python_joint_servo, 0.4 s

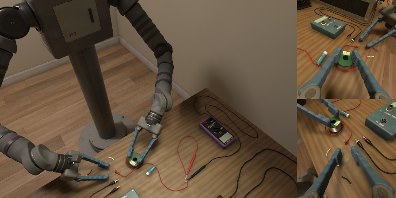R joints 23 51 -36 94 -106 53 120, 576 -240 20, 43 64 -64, 83 -56 0, 28. L joints 45 17 -61 76 -108 40 -52, 618 -116 49, 30 -83 -47, -94 -34 0, 30. Camera 924 -290 798, -51 42 -75, 64 77 -1
right.servo_j([0.404, 0.893, -0.633, 1.635, -1.853, 0.931, 2.092])
right.gripper.move(0.028)
left.servo_j([0.780, 0.295, -1.064, 1.322, -1.892, 0.703, -0.915])
left.gripper.move(0.030)

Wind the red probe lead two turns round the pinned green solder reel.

right.servo_j([0.405, 0.995, -0.587, 1.752, -1.832, 0.975, 2.160])
right.gripper.move(0.052)
left.servo_j([0.847, 0.397, -1.085, 1.508, -2.057, 0.807, -0.671])
left.gripper.move(0.054)
